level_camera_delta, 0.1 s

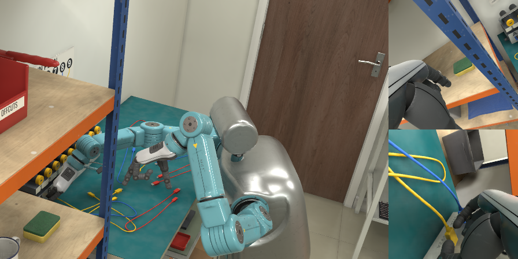R -343 1121 1521, -47 87 16, -25 4 -97, 14, tips 18 27 106, 17 67 108, 6 44 71. L -16 786 1179, 0 100 0, 100 0 8, 72, tips 15 12 123, 16 -105 124, 6 -44 74. Base. Camera 1938, 7 46 89, 99 -14 0

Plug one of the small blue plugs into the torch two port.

R510486497500500500499t499500500i500500500m500500502 L500500500500500500501t500500500i500500500m500500500 B500500500
